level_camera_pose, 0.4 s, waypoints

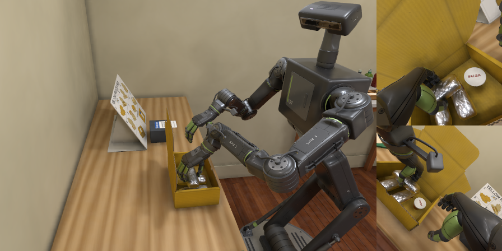R 62 637 1075, -15 99 -7, -90 -17 -41, 69, tips 15 4 125, 21 89 125, 4 88 126, -13 89 122, -27 87 110. L 27 698 896, 0 100 1, 99 0 15, 43, tips 15 -18 124, 21 -76 125, 4 -76 125, -12 -77 122, -27 -73 109. Base. Camera 1565, 1 47 88, 100 -2 0
R515659519485599493410483459069t500500500i500500500m500500500r500500500l500500500 L507674474500600501599500515043t500500500i500500500m500500500r500500500l500500500 B500500500

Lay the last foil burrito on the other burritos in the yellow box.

R515659519484599493410483459069l499503499 L507679474500600501599500515028t500494499i500503500m500502500
